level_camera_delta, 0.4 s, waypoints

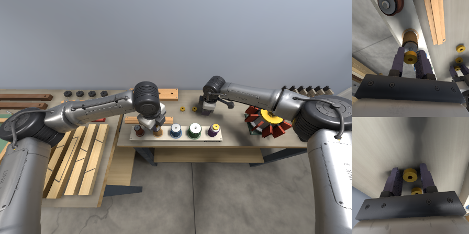R 160 579 369, 0 100 0, -18 0 -98, 38. L -85 472 231, 0 100 0, 56 0 83, 26. Base. Head 0 61. Camera 1452, 0 87 49, 100 0 0

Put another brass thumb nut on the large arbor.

R500500501500500500481 L500500500500500500494 B500500500
